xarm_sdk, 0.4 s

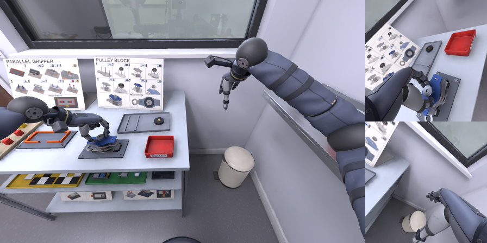R 619 -112 203, 0 0 -100, 100 0 0, 96, tips 15 -12 123, 21 106 124, 4 106 125, -13 107 122, -28 104 102. L 456 389 86, 0 0 -100, -89 46 0, 32, tips 15 -23 124, 24 -70 126, 7 -71 126, -10 -40 63, -21 -39 58. Base. Camera 133 9 490, 74 8 -66, 11 -99 0
right.set_servo_cartesian([618.7, -111.9, 203.3, -180.0, 0.0, 90.0])
right.set_gripper_position(850)
right.move_thumb(15.0, -12.0, 123.1)
right.move_index(21.1, 105.6, 124.2)
right.move_middle(4.0, 106.3, 125.3)
right.move_ring(-12.5, 106.7, 121.6)
right.move_little(-28.1, 104.3, 102.2)
left.set_servo_cartesian([455.8, 388.7, 85.8, 179.9, 0.1, -117.5])
left.set_gripper_position(284)
left.move_thumb(15.0, -23.1, 124.4)
left.move_index(23.8, -69.8, 125.7)
left.move_middle(6.5, -70.5, 125.6)
left.move_ring(-9.7, -39.9, 62.7)
left.move_little(-21.4, -39.0, 57.5)
base.move(0.0, 0.0, 0.0)

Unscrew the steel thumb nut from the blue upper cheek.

right.set_servo_cartesian([619.1, -112.1, 203.0, -180.0, 0.0, 90.0])
left.set_servo_cartesian([456.6, 388.0, 85.3, 179.7, 0.0, -161.5])
left.set_gripper_position(287)
left.move_thumb(15.0, -23.1, 124.5)
left.move_index(23.8, -69.9, 125.7)
left.move_middle(6.6, -70.7, 125.5)
left.move_ring(-9.7, -39.9, 65.7)
left.move_little(-21.3, -38.9, 59.8)
